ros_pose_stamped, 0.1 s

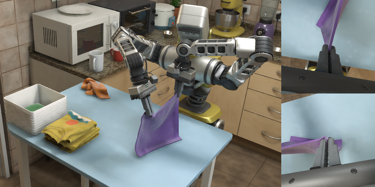R 500 93 203, -1 42 -91, 100 3 0, 4. L 312 100 217, 0 -4 -100, 4 -100 4, 3. Base. Camera 1507 774 906, -72 -52 -46, -61 79 6
right_pose: {position: {x: 0.5005, y: 0.0926, z: 0.2032}, orientation: {x: -0.678, y: -0.702, z: -0.151, w: 0.155}}
right_gripper: {position: 0.0039}
left_pose: {position: {x: 0.3118, y: 0.1002, z: 0.2168}, orientation: {x: 1.000, y: 0.020, z: 0.001, w: 0.018}}
left_gripper: {position: 0.0026}
base: {forward: 0.0000, left: 0.0000, turn_left: 0.000}

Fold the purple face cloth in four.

right_pose: {position: {x: 0.5010, y: 0.0648, z: 0.1902}, orientation: {x: -0.680, y: -0.701, z: -0.150, w: 0.152}}
right_gripper: {position: 0.0000}
left_pose: {position: {x: 0.3119, y: 0.0709, z: 0.2018}, orientation: {x: 0.999, y: 0.020, z: 0.000, w: 0.040}}
left_gripper: {position: 0.0013}
base: {forward: -0.0001, left: 0.0001, turn_left: 0.000}
